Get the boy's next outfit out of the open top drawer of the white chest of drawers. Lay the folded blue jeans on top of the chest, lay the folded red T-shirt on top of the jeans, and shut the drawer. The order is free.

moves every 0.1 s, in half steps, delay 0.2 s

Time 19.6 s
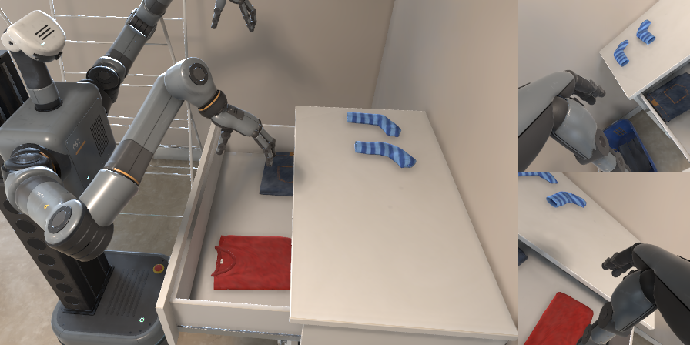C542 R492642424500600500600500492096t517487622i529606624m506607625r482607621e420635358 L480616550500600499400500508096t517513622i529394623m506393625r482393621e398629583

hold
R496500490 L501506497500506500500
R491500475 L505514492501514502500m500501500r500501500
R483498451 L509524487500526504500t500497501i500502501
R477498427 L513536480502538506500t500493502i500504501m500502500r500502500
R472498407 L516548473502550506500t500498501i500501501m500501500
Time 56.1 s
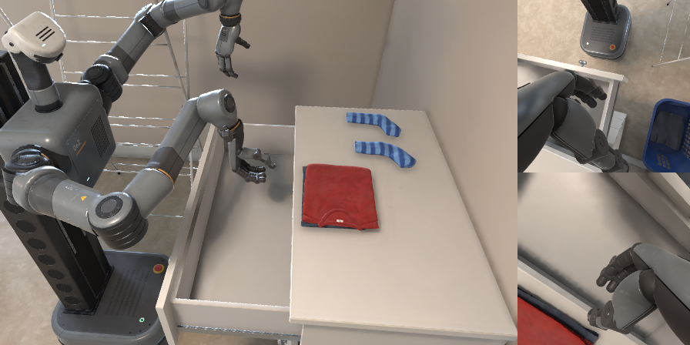C542 R501672442587549493451587504033t517522624i526571625m506573625r485571621e432644372 L482642547543580542555440557090t516507624i528400625m506400625r483400621e409624577

R392510568t500504500i500495500m500495500r500495500
R393508567t500504500i500495500m500495500r500494500e515468543
R393508567t500504500i500495500m500495500e515458554
R392510566500500500500t500504500i500495500m500495500r501494500e512448561
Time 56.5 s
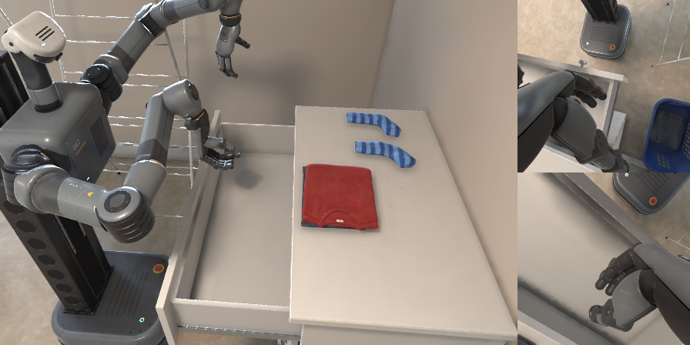C542 R478674457587548493452588503023t517527624i525565625m506567625r486564621e434644377 L482642547543580542555440557090t516507624i528400625m506400625r483400621e409624577

R397514562502500499500t500505500i500495500m500495500e511456566
R407520559t500505500i500495500m500495500r501494500
R427538546t500505500i499495500m500495500r501494500
R451558531500500500500t500505500i499495500m500495500
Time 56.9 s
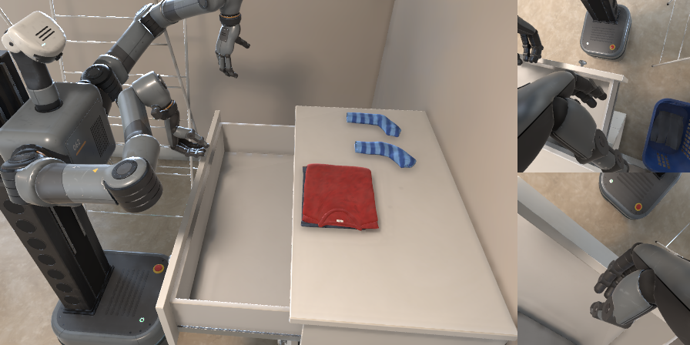C542 R455676471588547493453588503012t517532624i525559625m506561625r486558621e438634390 L482642547543580542555440557090t516507624i528400625m506400625r483400621e409624577

R474580519t500505500i500495500m500495500
R491596508t499505500m500495500
R503590501m500499500
R511574498t501509497i500494498m500497499
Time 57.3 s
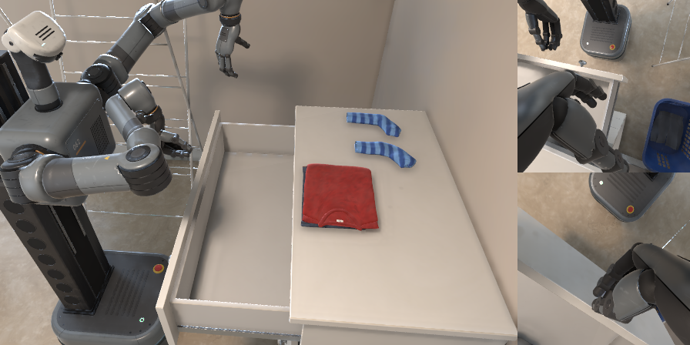C542 R444686479588547493453588503001t517537624i524554625m506555625r487552621e440637401 L482642547543580542555440557090t516507624i528400625m506400625r483400621e409624577

R518548498t503520492i499488495m500494497
R521526499t503524489i499486493m500492496
R515510498t502514495i499490496m500496498
Rt501505498i500496498m500499499
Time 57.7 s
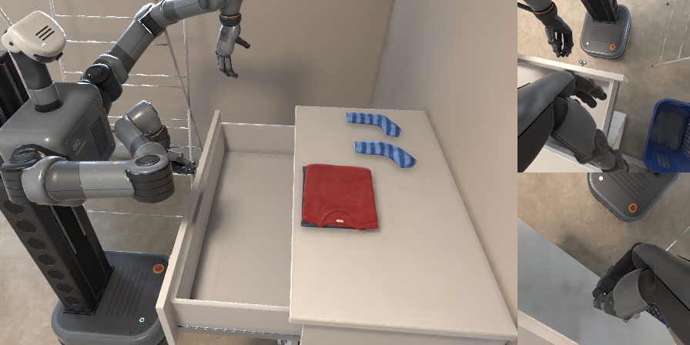C542 R445704479588547493453588504000t517541623i524552625m506552624r487552621e441644402 L482642547543580542555440557090t516507624i528400625m506400625r483400621e409624577

R500500500t501500499i500499499m500501500
hold
hold
Rt500501500i500498500m500499500
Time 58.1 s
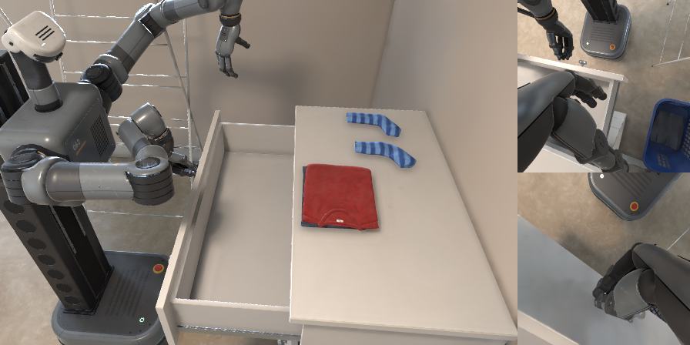C542 R447706479588547493453588504000t516542623i524552625m506551624r487552621e441645401 L482642547543580542555440557090t516507624i528400625m506400625r483400621e409624577

R508500497
R519500497
R531500497
R538498497t501502499i500498499
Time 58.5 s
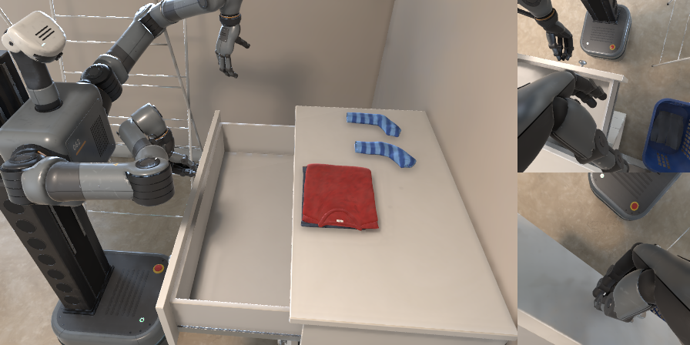C542 R448706479588547493453588504000t516541623i524552625m506551624r487552621e441645401 L482642547543580542555440557090t516507624i528400625m506400625r483400621e409624577

R557500497499500498500t501505498i500494498m500497499
R579502495t502515493i499486494m500493497
R596504491t503525487i498479490m500490495
R606504492t504524486 L507504500
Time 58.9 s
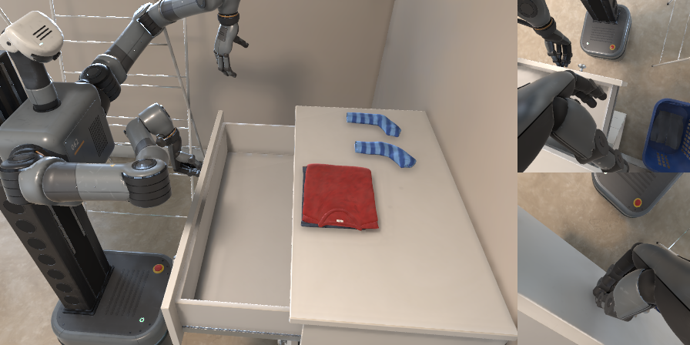C542 R455705478588547493453588503000t517546621i524554626m506552625r487552621e441644399 L481641547543580542555440557090t516507624i528400625m506400625r483400621e409624577

R611504492m500491495
R612502491
R612502491t505524487i498480490
R612502491 L504502500
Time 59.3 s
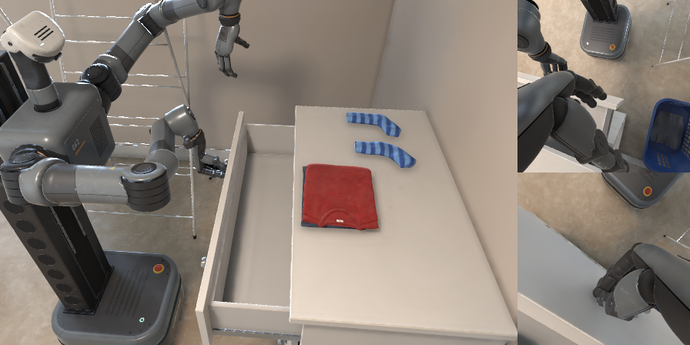C542 R475706477588547494453588503000t516548620i524553625m506551623r487552621e440645396 L482642547543580542555440557090t516507624i528400625m506400625r483400621e409624577

R612500491
R612500491t505524487i498479490
R610500490e503502527
R607502489e504502536
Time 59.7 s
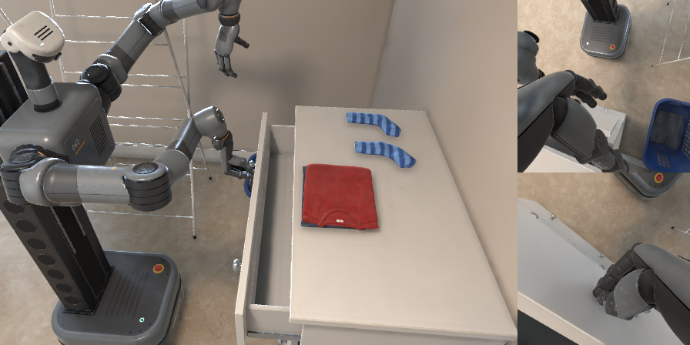C542 R497706475588547494453588503000t516549620i524553625m506551623r487552621e441646398 L482642547543580542555440557090t516507624i528400625m506400625r483400621e409624577

R596502491
R583500493
R567500493
R548502493
